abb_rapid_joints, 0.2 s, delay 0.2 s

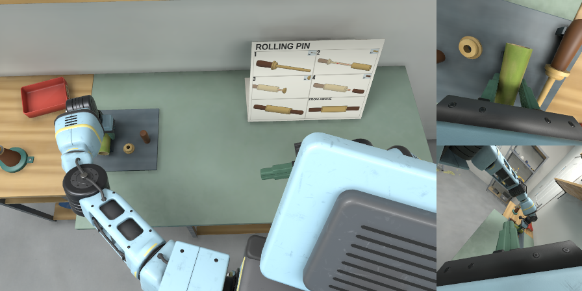R joints 85 17 -68 112 -71 41 -82, 306 154 373, -32 92 -24, 52 38 77, 0. L joints 79 67 -89 41 102 -68 -12, 413 707 33, 1 -1 -100, -28 96 -1, 39. Torso joints 491. Base. Camera 66 208 1097, 36 9 -93, 25 -97 0
T_ROB_R: MoveAbsJ [84.5,17.1,-67.5,112.1,-71.1,40.8,-81.6], vmax, fine, tool0;
T_ROB_R: g_MoveTo 0.0;
T_ROB_L: MoveAbsJ [79.5,66.9,-89.4,40.6,101.7,-68.3,-12.2], vmax, fine, tool0;
T_ROB_L: g_MoveTo 38.8;
Set_torso [490.8];
Set_base [0.0,0.0,0.0];

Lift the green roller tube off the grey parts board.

T_ROB_R: MoveAbsJ [83.4,16.7,-67.2,112.1,-70.7,40.0,-81.8], vmax, fine, tool0;
T_ROB_R: g_MoveTo 0.2;
T_ROB_L: MoveAbsJ [80.7,68.1,-89.2,42.6,100.7,-69.3,-11.2], vmax, fine, tool0;
T_ROB_L: g_MoveTo 28.9;
Set_base [-0.1,-0.2,0.0];
